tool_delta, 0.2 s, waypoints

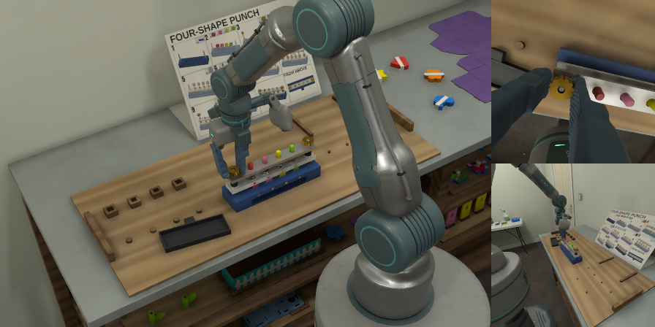R -56 1059 1239, 0 100 1, 89 0 46, 28. Base. Camera 1174, -2 65 76, 100 4 0

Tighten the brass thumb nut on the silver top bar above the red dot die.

R494499500500500550472 B500500500
